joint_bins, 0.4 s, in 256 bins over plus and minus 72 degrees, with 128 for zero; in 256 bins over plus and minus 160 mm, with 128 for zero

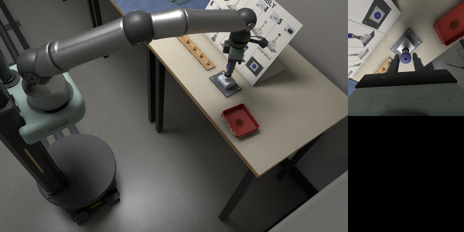R joints 36 58 33 54 -28 75 -148, 672 -261 114, 0 0 -100, -66 -75 0, 36. Torso joints 474. Base. Camera 6 -800 1030, 33 43 -84, 84 -54 5

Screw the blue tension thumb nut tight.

125 126 120 128 135 126 168 0 128 128 128 128
